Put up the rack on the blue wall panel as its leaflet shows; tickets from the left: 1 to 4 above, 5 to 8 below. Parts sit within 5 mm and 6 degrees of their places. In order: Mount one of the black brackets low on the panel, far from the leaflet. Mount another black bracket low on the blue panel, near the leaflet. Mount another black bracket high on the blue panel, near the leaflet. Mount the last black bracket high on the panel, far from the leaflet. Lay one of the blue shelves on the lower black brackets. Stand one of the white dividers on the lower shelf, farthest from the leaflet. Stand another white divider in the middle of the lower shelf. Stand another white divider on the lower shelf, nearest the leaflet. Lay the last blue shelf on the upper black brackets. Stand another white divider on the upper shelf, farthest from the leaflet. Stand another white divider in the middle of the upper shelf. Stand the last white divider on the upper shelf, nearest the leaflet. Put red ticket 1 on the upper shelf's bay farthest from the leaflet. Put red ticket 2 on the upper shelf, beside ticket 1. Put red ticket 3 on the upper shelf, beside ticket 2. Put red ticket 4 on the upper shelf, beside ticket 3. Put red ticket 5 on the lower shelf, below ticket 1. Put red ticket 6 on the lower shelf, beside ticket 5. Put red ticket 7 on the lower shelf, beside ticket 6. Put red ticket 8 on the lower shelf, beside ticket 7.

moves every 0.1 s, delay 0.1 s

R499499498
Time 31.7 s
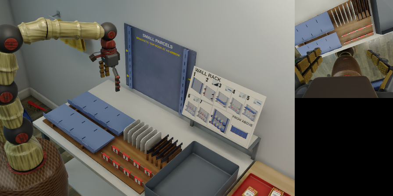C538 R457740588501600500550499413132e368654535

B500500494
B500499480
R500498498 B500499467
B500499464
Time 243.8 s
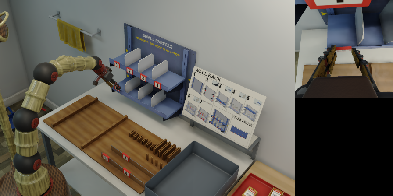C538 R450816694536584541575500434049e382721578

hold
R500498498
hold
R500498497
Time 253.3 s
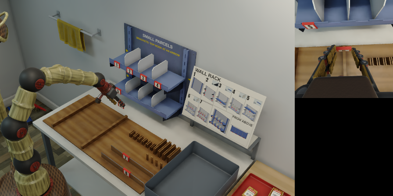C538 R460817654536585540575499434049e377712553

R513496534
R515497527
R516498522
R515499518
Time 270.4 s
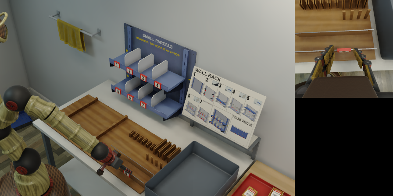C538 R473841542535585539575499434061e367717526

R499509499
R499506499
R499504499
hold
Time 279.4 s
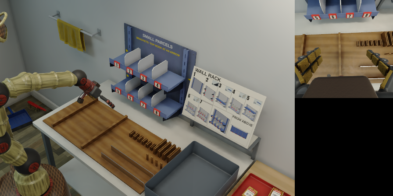C538 R441792620537584541575499434132e349707518

R496497499
hold
hold
hold
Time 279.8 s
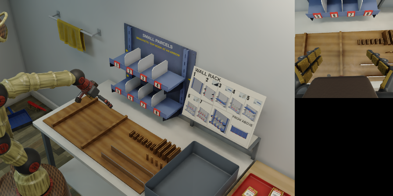C538 R440792620536584540575500434132e347708516

hold
hold
hold
hold
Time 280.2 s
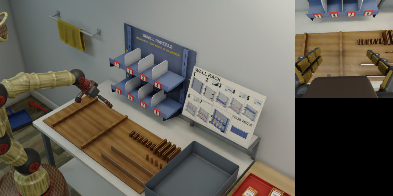C538 R440792619536584540575500434132e347708516

hold
hold
hold
hold
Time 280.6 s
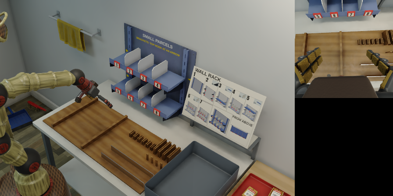C538 R440792619536584540575500434132e347708516

done
